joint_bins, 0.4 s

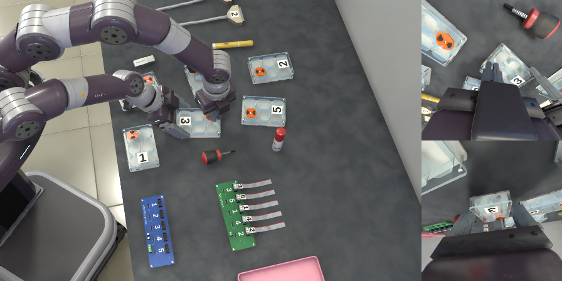R joints -66 69 17 36 -37 34 62, 400 387 828, 50 29 -82, -50 86 0, 79. L joints 31 46 17 75 0 42 -62, 468 440 840, 0 0 -100, -50 -87 0, 4. Torso joints 666. Camera 783 -156 2027, -22 39 -89, 87 49 1

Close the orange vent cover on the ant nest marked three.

128 128 128 128 128 128 128 191 131 129 128 127 128 128 125 66 128
